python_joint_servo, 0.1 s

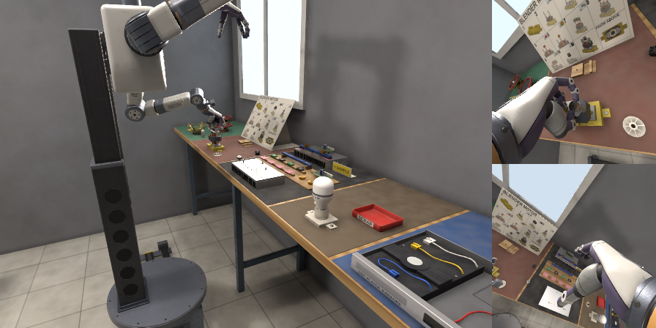R joints 117 13 -78 104 -97 102 -90, 449 47 1373, 0 0 -100, 100 0 0, 96, tips 15 -12 123, 21 106 124, 4 106 125, -13 107 122, -28 104 102. L joints -10 30 -10 122 0 -77 46, 432 304 912, 0 1 -100, -92 -39 -1, 3, tips 7 -34 107, 29 -59 109, 6 -44 70, -10 -41 62, -21 -41 55. Torso joints 846. Camera -48 -1209 1237, 38 87 -31, 91 -40 -3
right.servo_j([2.051, 0.224, -1.361, 1.822, -1.687, 1.776, -1.572])
right.gripper.move(0.096)
right.move_thumb(0.015, -0.012, 0.123)
right.move_index(0.021, 0.106, 0.124)
right.move_middle(0.004, 0.106, 0.125)
right.move_ring(-0.013, 0.107, 0.122)
right.move_little(-0.028, 0.104, 0.102)
left.servo_j([-0.179, 0.522, -0.172, 2.123, 0.008, -1.349, 0.806])
left.gripper.move(0.003)
left.move_thumb(0.007, -0.034, 0.107)
left.move_index(0.029, -0.059, 0.109)
left.move_middle(0.006, -0.044, 0.070)
left.move_ring(-0.010, -0.041, 0.062)
left.move_little(-0.021, -0.041, 0.055)
torso.move(0.846)

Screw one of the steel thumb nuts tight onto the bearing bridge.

left.servo_j([-0.179, 0.522, -0.172, 2.121, 0.009, -1.349, 0.806])
left.gripper.move(0.007)
left.move_thumb(0.006, -0.031, 0.107)
left.move_index(0.030, -0.063, 0.109)
left.move_ring(-0.010, -0.041, 0.061)
